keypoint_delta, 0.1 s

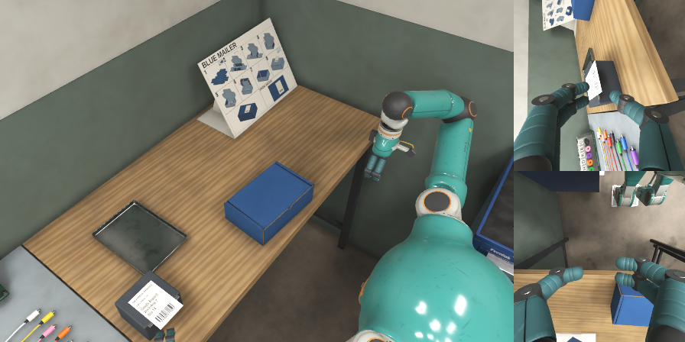R 342 880 856, -1 100 1, -54 0 -84, 41, tips 0 -30 130, 12 28 131, -12 28 131. L -201 951 389, -19 38 90, 9 92 -37, 29, tips 0 24 145, 12 -22 147, -12 -22 146. Base. Camera 1053, 0 72 70, 100 0 0

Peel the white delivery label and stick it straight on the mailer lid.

R500500500503500504498500496t500500500i500500500m500500500 L500504501499501499499493502t500501500i500500500m500499500 B500500500
